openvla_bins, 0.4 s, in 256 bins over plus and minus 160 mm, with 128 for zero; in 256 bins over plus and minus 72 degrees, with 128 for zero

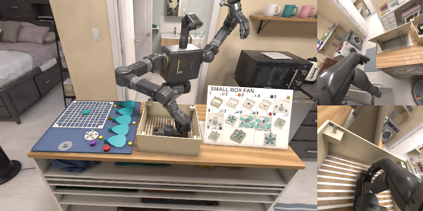R 123 132 909, -4 84 54, 90 27 -35, 18, tips 14 30 124, 24 64 126, 6 62 126, -10 42 58, -22 41 52. L 494 -455 1087, -3 84 55, -39 -51 76, 96, tips 15 12 123, 21 -106 124, 4 -106 125, -13 -107 122, -28 -104 102. Base. Camera 640, 3 -84 -55

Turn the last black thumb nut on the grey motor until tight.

128 128 129 126 182 163 7 129 129 128 128 128 128 128 128 128 128 128 128 128 128 128 128 128 128 128 128 128 255 128 128 128 128 128 128 128 128 128 128 128 128 128 128 128 128 128 128
